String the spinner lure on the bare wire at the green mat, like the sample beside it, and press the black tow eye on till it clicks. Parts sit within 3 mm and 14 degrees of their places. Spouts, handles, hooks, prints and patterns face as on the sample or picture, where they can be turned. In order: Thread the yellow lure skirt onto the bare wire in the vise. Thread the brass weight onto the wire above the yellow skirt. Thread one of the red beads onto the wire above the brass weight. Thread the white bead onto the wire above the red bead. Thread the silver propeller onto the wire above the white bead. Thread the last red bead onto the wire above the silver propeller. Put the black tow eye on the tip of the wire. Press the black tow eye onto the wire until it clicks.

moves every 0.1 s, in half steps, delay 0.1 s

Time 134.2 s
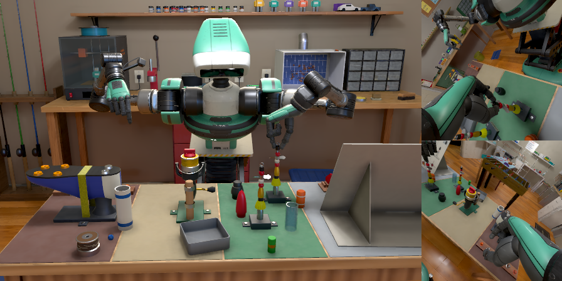C517 R430575568516599504521500402016t515525625i515569626m506544574r490540566l479539559e384573652 L553590531494599490589500454002t516466624i517443626m507456564r490458557l479459552e619569586

L500508500
hold
L500502502
hold
hold
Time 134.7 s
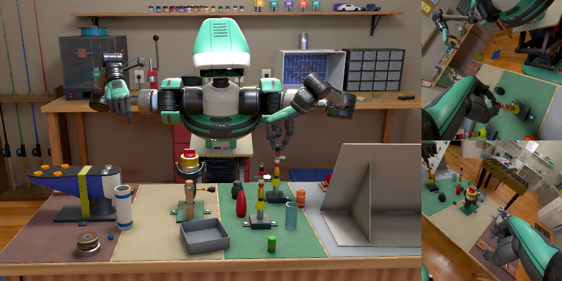C517 R430575568516599504521500402016t515525625i515569626m506544574r490540566l479539559e384573652 L553591531494599489589500454002t516467624i517443626m507456564r490458557l479459552e619569586

hold
Lt500497499i500503499
Lt499500500i500501500
Lt500501500i500499500
Lt500501500i500498500
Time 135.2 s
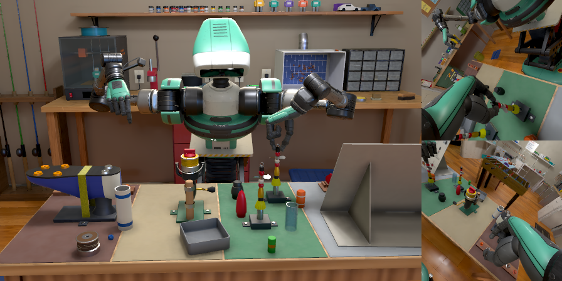C517 R430575568516599504521500402016t515525625i515569626m506544574r490540566l479539559e384573652 L553591531494599490589500454004t515468624i516442626m507456564r490458557l479459552e620570586

Lt501502500i500498500
Lt501503500i500497500
Lt500507500i499490499m500500502r500501502l500501502
Li499491499m500500504r500501504l501502503
Lt499503500m500501504l501503503
Li499498500m499501507l500501504
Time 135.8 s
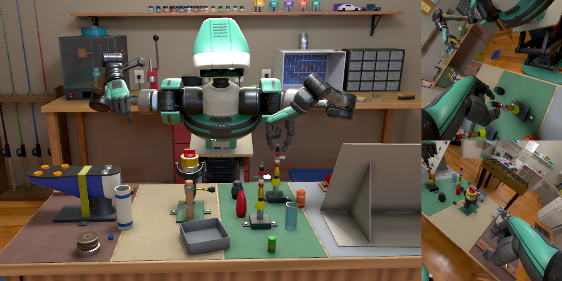C517 R430575568516599504521500402016t515525625i515569626m506544574r490540566l479539559e384573652 L553592531494599490589500454014t516474624i516434625m507456566r490459559l478460554e620570587

L500498500500496500500m499500506r500500502l500500504
L500498500500490500500m500500502r500500502
L500498500500482502500i500501500m500500502r500500502
L502498500502474502500m500500502r500500502
L502498500502466504500r500500502l500500501
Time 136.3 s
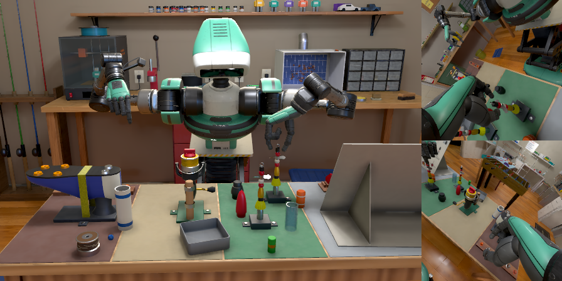C517 R430575568516599504521500402016t515525625i515569626m506544574r490540566l479539559e384573652 L553591531495599489592501460015t515475624i515431625m506457572r490459563l479461559e621570588

L500498500502462504500
L500498502502460504500
L502498502502460504500r500501501e526496534
L502498500502460506500
L500496500502458506500
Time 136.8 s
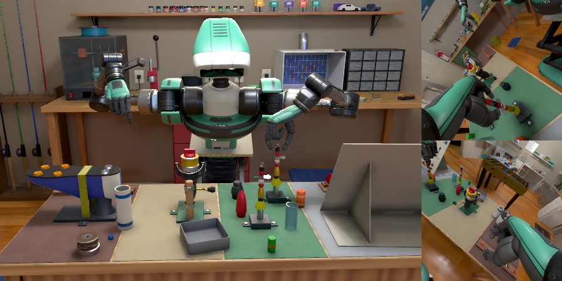C517 R430575568516599504521500402016t515525625i515569626m506544574r490540566l479539559e384573652 L553591531495599489600504491015t515475624i515432625m506457574r490459565l478461560e626570594

L500496500504460504500
L500496500502460504500
L502498500502460504500
L502498502502460504500
L502498500502460504500
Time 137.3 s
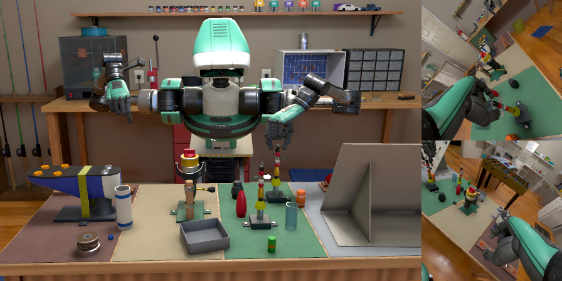C517 R430575567516599504521500402016t515525625i515569626m506544574r490540566l479539559e384573652 L554590531495599490596508526015t515475624i515432625m506457574r490460566l478461560e630570601

L500498500502460504500
L500498500502460504500
L500498500502460504500
L500498500502458506500
L500498500504458506500
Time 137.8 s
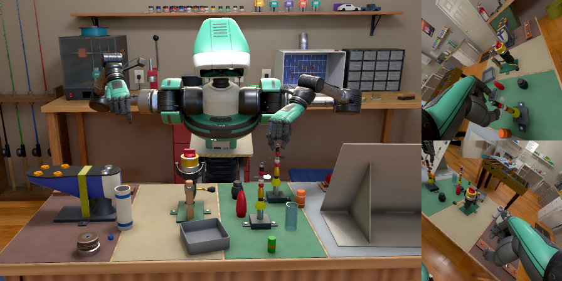C517 R430575568516599504521500402016t515525625i515569626m506544574r490540566l479539559e384573652 L554590531495599490581510557015t515475624i515432625m506457574r490460566l478461560e633570605

L500498502504460504500e504490508
L502498500504460504500
L502496500502460504500
L502498500502460504500
L500498502502460504500
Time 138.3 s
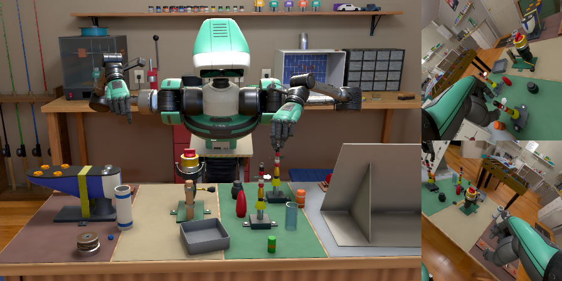C517 R430575568516599504521500402016t515525625i515569626m506544574r490540566l479539559e384574652 L554590531495599490556511582015t515475624i515432625m506457574r490460566l478461560e633568607

L500498502502460504500
L500498500504460504500
L500498498504460504500
L500498500504458504500t500499500i500501500
L500498500502458504500t500496499i500504499m500500499r500500499l501500499
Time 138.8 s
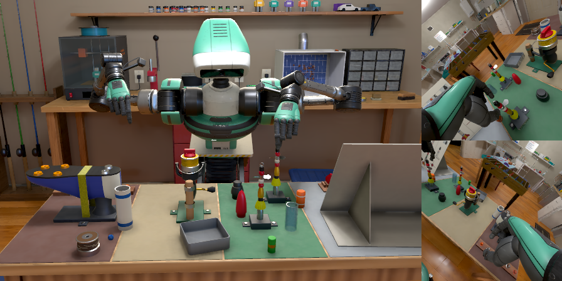C517 R430575568516599504521500402016t515525625i515569626m506544574r490540566l479539559e384573652 L554589531494599490524511596015t515475624i515432625m506457574r490460566l478461560e632567604

L500496500502460502500t500499500i500502500m500500501r500500501l501500500
L502498500502464502500m500500501r500500501
L500498500502470502500t500496499i500504499m500500499r500500499l500500499e490486484
L500500500502478502500t500501500i500499500m500499500r500499500l500499500
L500498502502486502500t500497500i500503500m500500499r500500499l500500499
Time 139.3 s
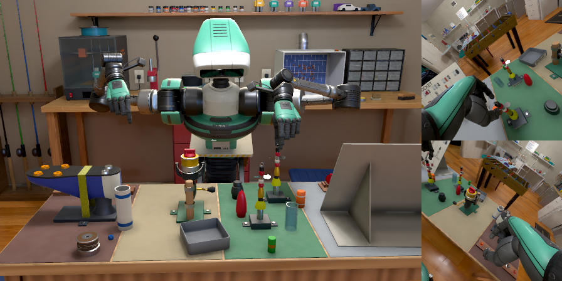C517 R430575567516599504521500402016t515525625i515569626m506544574r490540566l479539559e384573652 L554589531495599490492509599012t515472624i515434625m506457574r490460566l479461559e629564599

Lt500501501i500499501m500500501r500500501l500500501
Lt500499500i500501500
Lt500494499i501506499m500500498r500500498l500500498
L500498500t500500501i499500500m500500501r499500500l501500500
Lm500500501r500500501
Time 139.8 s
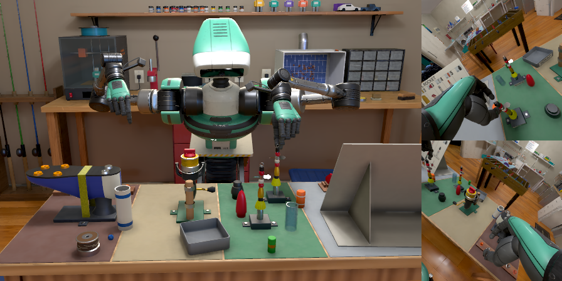C517 R430575568516599504521500402016t515525625i515569626m506544574r490540566l479539559e384573653 L554589531494599491485509599008t515470624i516436625m506457574r490460566l479461559e628563598

Lr500500501l500500501
Lt500501500i500499500
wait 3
L502500498t500496500i500502500
Lt500494500i500504500
Li500504500
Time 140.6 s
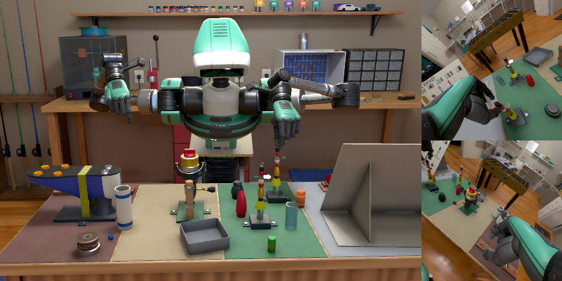C517 R430575568516599504521500402016t515525625i515569626m506544574r490540566l479539559e384573653 L555588531494599491485509599006t515468625i515437625m506457574r490460566l478461559e628563598

Lt500495500i501505500
Lt500495500i501505500
Lt500495500i501505500
Lt500500499i500505500
Lt500501499i500505500
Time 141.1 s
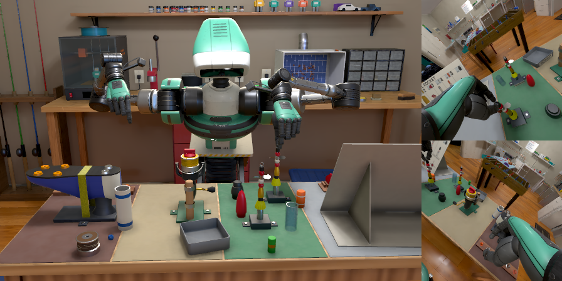C517 R430575568516599504521500402016t515525625i515569626m506544574r490540566l479539559e384573653 L555588531494599491485509599000t515463625i516444625m506457574r490460566l478461559e628563598

Li500505500
Lt500496499i500502499
Lt501491498i501506497m500500497r500500498l501500498
Li501506497r500500497
Lt501490498i501506498m500500497r500500497l501500497
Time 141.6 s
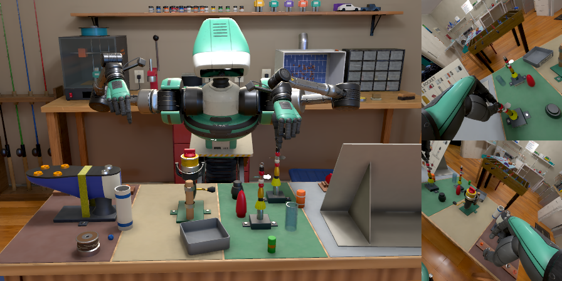C517 R430575568516599504521500402016t515525625i515569626m506544574r490540566l479539559e384573653 L555588531494599491485509599000t515463624i517449625m506457573r490460565l479461558e628563598

L498504500i501505498m500500497r500500497
L498508500t501492498i501502499m500500497r500500497l500500498
Lt501493498m500500497l500499498
L500508500t501492498r500499498
Li500504498m500499498l500499499
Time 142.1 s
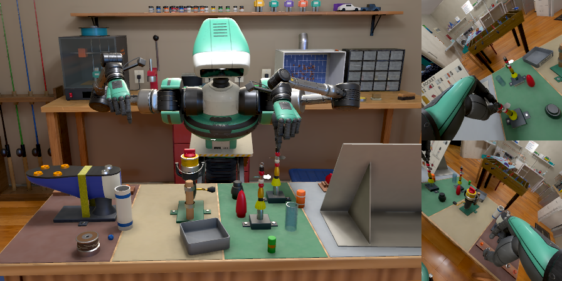C517 R430575568516599504521500402016t515525625i515569626m506544574r490540566l479539559e384573653 L554589531494599490485509599000t515463625i517449626m506457568r490460561l479460555e628564598

Lt501491498i500504498r500499499l500499499
Lt502490497i500505498m500499498r500499498l500499499
L500512500m500500498l500500498
L502518500
L502524500r500499499l500500499
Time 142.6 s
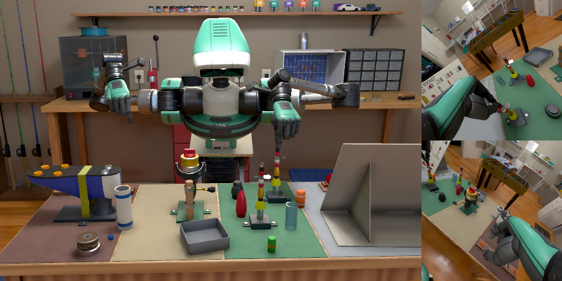C517 R430575568516599504521500402016t515525625i515569626m506544574r490540566l479539559e384573653 L554589531494599490485509599000t514462625i517449625m506456566r490458558l478459553e628564598

L500528500
L500530498
L500530498
hold
hold
L500518498t502487496i502510496m500500499
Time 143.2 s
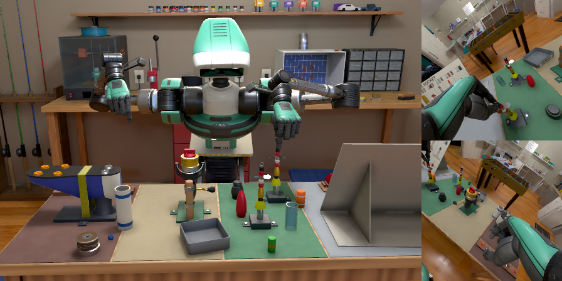C517 R430575568516599504521500402016t515525625i515569626m506544574r490540566l479539559e384573653 L555589531494599489485510598000t514462624i517448626m506456565r490458558l478459552e628564599

L498508498t502486495i502511495r499500499l500499499
L498498498t502485495i502512495m500499498
L500490500i502511495r500499498
L500490502i502510495r500499499
hold
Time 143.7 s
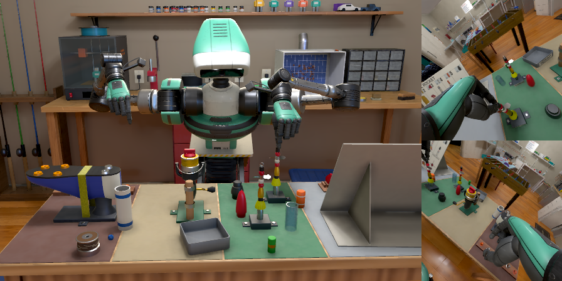C517 R430575567516599504521501402016t515525625i515569626m506544574r490540566l479539559e384573652 L554589530494599491485508599000t514463625i517450625m506455563r490457556l478458551e628564598

L500492502
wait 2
L500496502t502492498i501505499
L500498502t501500500i500499500
Lt501501500
L500498502
L500486502i500499500
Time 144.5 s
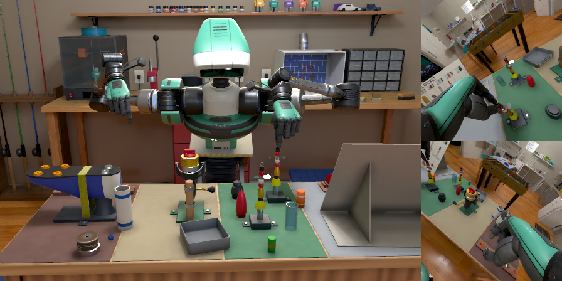C517 R430575567516599504521500402016t515525625i515569626m506544574r490540566l479539559e384573653 L554588530494599490485509599000t514465625i517449625m506455563r490457556l478458551e628564598

L500472502t500501500i500498501
L500458506t500506499i498489501m500501503r500501502l500501501
L500452510t501511499i497480501m500501507r500500504l501502505
L500444520t501515500i498481500m500502507r500501504l500501503e496478504
L502436530t501517500i499482498m500501507l501501505e498474506
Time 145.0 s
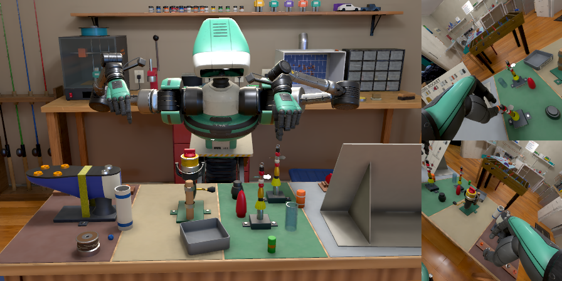C517 R430575568516599504521500402016t515525625i515569626m506544574r490540566l479539559e384573653 L554579532494599490485509599010t514472624i515438627m506456568r490457559l478460554e627560597

L502432538t500515500i500485499r500503504l501501504e496472506
L502434538t500508500r500502504e496476504
L502448532t500502500i500496500m500500502r500501504l500501502e498482504
L502466522500500498500t500498500r500500502l500500501e498484504
L502484510r500500502e498490502
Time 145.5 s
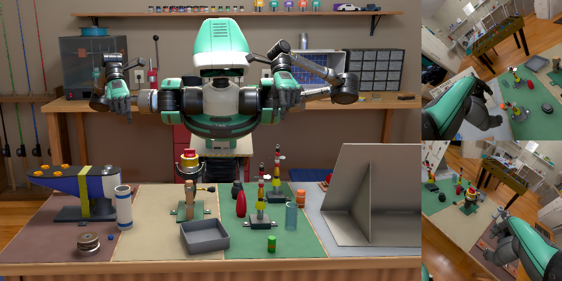C517 R430575568516599504521500402016t515525625i515569626m506544574r490540566l479539559e384573653 L555565539494599490485509598034t515488625i515421626m506457573r490460564l479461559e626555598

Le498498498
L500500500
hold
hold
hold
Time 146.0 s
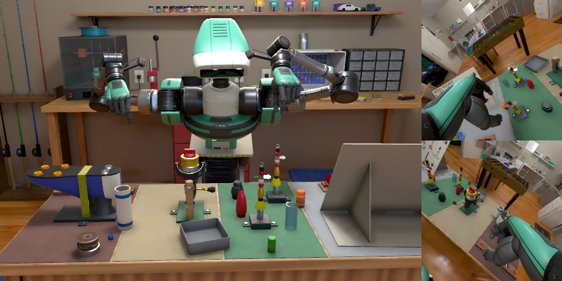C517 R430575567516599504521500402016t515525625i515569626m506544574r490540566l479539559e384573652 L555563540495599490485509599032t515486624i515421626m506457574r490460566l478461559e626554598

hold
hold
hold
hold
hold
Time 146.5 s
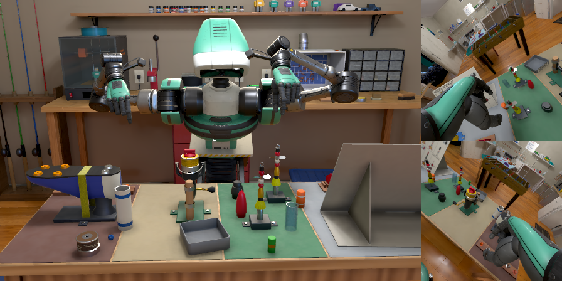C517 R430575568516599504521500402016t515525625i515569626m506544574r490540566l479539559e384573652 L555563540495599490485509599032t515486624i515421626m506457574r490460566l478461559e626554598

hold
hold
hold
hold
hold
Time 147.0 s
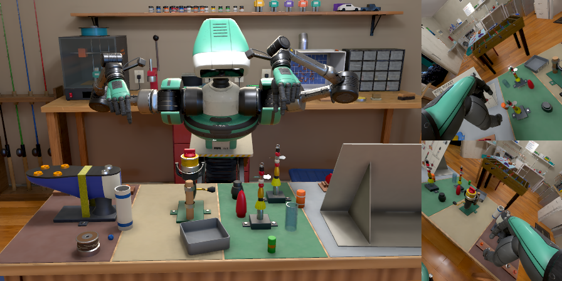C517 R430575568516599504521500402016t515525625i515569626m506544574r490540566l479539559e384573652 L555563540495599490485509599032t515486624i515421626m506457574r490460566l478461559e626554598

done
